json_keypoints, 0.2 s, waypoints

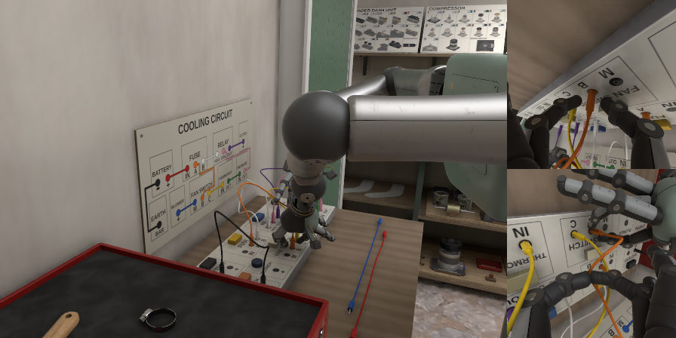R 448 -268 116, 27 54 -80, 21 77 60, 0, tips 0 -9 129, 23 77 145, 0 4 132, -23 78 145. L 443 -191 54, 11 -52 -85, 93 37 -10, 23, tips 0 21 145, 23 -102 129, 0 -20 146, -23 -102 130. Base. Camera 463 770 544, 8 -95 -29, -100 -9 1
{"right": {"points": [416.2, -332.9, 211.0, 446.2, -275.3, 109.6, 450.4, -259.9, 121.6], "thumb": [0.0, -9.4, 129.4], "index": [23.0, 77.3, 145.2], "middle": [0.0, 4.5, 132.4], "ring": [-23.0, 77.9, 144.8]}, "left": {"points": [429.0, -128.7, 155.4, 462.8, -182.8, 51.5, 422.6, -198.8, 55.8], "thumb": [0.0, 20.8, 144.5], "index": [23.0, -101.8, 129.4], "middle": [0.0, -20.3, 146.5], "ring": [-23.0, -102.1, 129.5]}, "base": [0.0, 0.0, 0.000]}

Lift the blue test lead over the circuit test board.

{"right": {"points": [417.3, -328.1, 214.0, 446.1, -275.2, 109.7, 450.6, -259.2, 121.1], "thumb": [0.0, -10.4, 132.4], "index": [23.0, 84.8, 141.7], "middle": [0.0, 1.9, 131.9], "ring": [-23.0, 84.4, 141.3]}, "left": {"points": [424.9, -110.2, 165.9, 458.7, -164.3, 62.0, 418.5, -180.2, 66.3], "thumb": [0.0, 21.3, 144.6], "index": [23.0, -101.8, 129.6], "middle": [0.0, -20.1, 145.7], "ring": [-23.0, -102.4, 129.2]}, "base": [0.0, 0.1, 0.000]}
